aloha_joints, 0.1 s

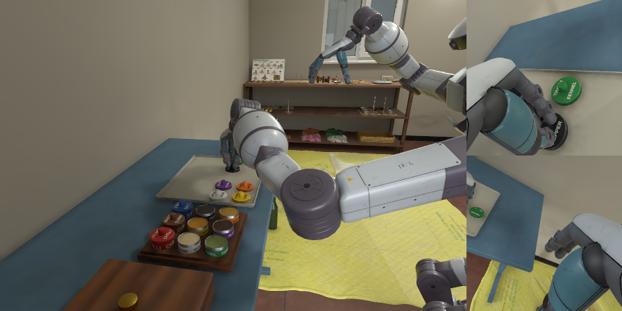R joints 117 76 -43 126 -97 97 -135, 591 -363 1117, 0 0 -100, 100 0 0, 119, tips 21 -14 152, 30 130 154, 6 130 155. L joints 105 26 -63 87 56 -71 22, 883 -17 834, 0 0 -100, -84 54 0, 4, tips 21 -44 153, 34 -68 155, 9 -69 154. Torso joints 285. Base. Camera 439 960 1265, 39 -85 -35, -91 -40 -2
[1.828, 0.449, -1.092, 1.523, 0.978, -1.245, 0.376, 0.03, 0.021, -0.044, 0.153, 0.034, -0.068, 0.155, 0.009, -0.069, 0.154, 2.041, 1.330, -0.751, 2.200, -1.693, 1.697, -2.354, 1.00, 0.021, -0.014, 0.152, 0.030, 0.130, 0.154, 0.006, 0.130, 0.155, 0.285, 0.000, 0.000, 0.000]

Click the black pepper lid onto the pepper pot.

[1.834, 0.448, -1.089, 1.525, 0.982, -1.252, 0.376, 0.00, 0.022, -0.057, 0.149, 0.032, -0.061, 0.152, 0.009, -0.062, 0.151, 2.041, 1.330, -0.751, 2.200, -1.693, 1.697, -2.354, 1.00, 0.021, -0.014, 0.152, 0.030, 0.130, 0.154, 0.006, 0.130, 0.155, 0.285, 0.000, 0.000, 0.000]
